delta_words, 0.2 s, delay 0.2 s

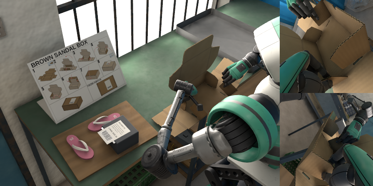R 432 982 1101, -41 90 17, -69 -18 -70, 0, tips 12 43 123, 17 54 125, 6 44 69, -10 40 61, -21 40 56. L 212 990 994, -28 92 27, -74 -2 -67, 0, tips 15 -39 123, 17 -51 125, 6 -45 63, -10 -43 56, -22 -42 51. Base. Camera 1867, 0 69 73, 100 -1 0

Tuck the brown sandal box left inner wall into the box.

R left 6 down 7 away 9 tipnear 7 tipright 6t509528486i505470484m500500495r500501495l500501496 L left 1 down 6 tipnear 1 open 1t509467482i507530482m500500500r500500500l500500500 B500500500
